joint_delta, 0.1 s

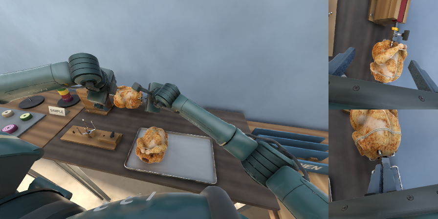R joints 62 -11 -69 75 -147 55 -33, 510 260 130, 49 65 -58, 70 10 71, 3. L joints 80 80 -72 134 -125 94 152, 424 376 185, 52 35 -78, 80 10 59, 108. Torso joints 392. Base. Camera 108 28 477, 70 25 -67, 34 -94 0

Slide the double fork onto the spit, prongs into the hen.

R500498500498499500500510 L500500500500500500500500 B500500500
